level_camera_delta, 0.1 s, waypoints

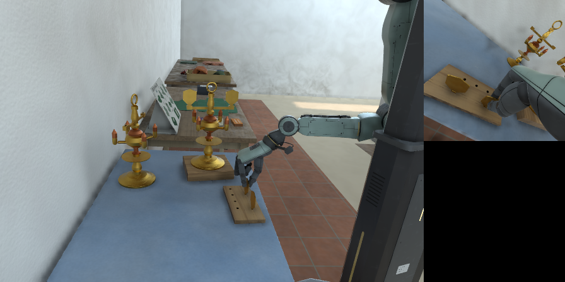R 158 538 1015, -4 100 0, -100 -4 -1, 0, tips 19 45 149, 22 62 150, 8 53 89, -13 49 80. Base. Camera 602, 2 35 94, 100 -5 0

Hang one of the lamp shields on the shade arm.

R480470500501500500500t502516495i503484494m500500493r500500494 B500500500
